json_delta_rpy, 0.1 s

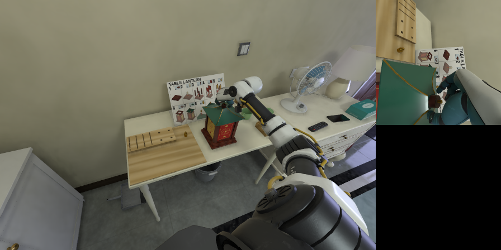R 511 -599 258, 25 -42 -88, 86 51 0, 25, tips 15 19 124, 15 74 125, 6 43 72, -10 40 62, -21 38 57. Base. Head -34 43. Camera 60 -54 752, 60 -41 -69, -57 -82 0

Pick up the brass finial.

{"arm": {"ring": {"ring_x": 0.3, "ring_y": -0.4, "ring_z": 1.5}, "little": {"little_x": -1.1, "little_y": 0.1, "little_z": 1.3}}}
